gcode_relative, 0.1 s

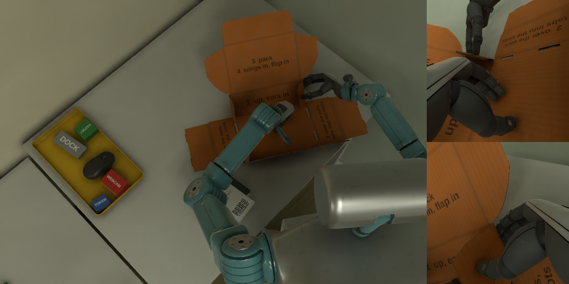R 645 -96 807, 2 93 -38, 89 -19 -41, 47, tips 16 15 124, 21 78 125, 4 77 125. L 554 1 777, 1 0 -100, -70 71 0, 38, tips 15 -20 124, 21 -73 125, 4 -74 125. Base. Camera -79 329 2180, 40 -7 -92, -18 -98 -1

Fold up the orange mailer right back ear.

T1 G91 G1 X0.8 Y1.1 Z-0.4 A0.3 B0.1 C0.0 S45.0
T1 M100 (thumb) -0.3 2.3 0.0
T1 M100 (middle) 0.0 -1.5 0.0
T2 G91 G1 X0.0 Y0.0 Z0.0 A0.0 B0.0 C0.0 S36.8
T2 M100 (thumb) 0.0 -0.9 -0.1
